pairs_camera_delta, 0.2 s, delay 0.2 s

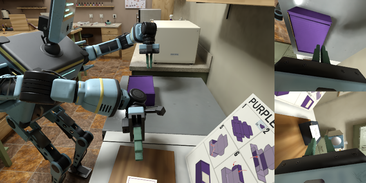R 4 164 460, 6 62 -78, -2 -78 -62, 30. L 69 -143 967, 3 99 11, 100 -2 -3, 5. Base. Camera 491, 0 -88 -48

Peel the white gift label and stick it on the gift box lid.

R: position x=+2 y=+50 z=-13 | L: position x=+0 y=+0 z=+0 grip=+2 | base forward=+0 left=+0 turn_left=+0.0
